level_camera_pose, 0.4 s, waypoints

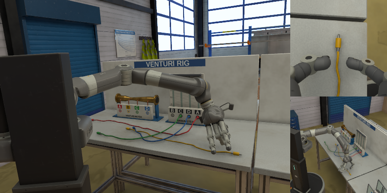R 344 423 933, 38 88 -28, -49 -6 -87, 27, tips 0 -26 158, 30 117 164, 0 24 160, -30 125 157. Base. Camera 479, -1 20 98, 100 6 0
R586606483538588472451494413027t500500500i500500500m500500500r500500500 B500500500

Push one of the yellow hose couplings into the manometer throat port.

R587608482539588472451494413027i500504497
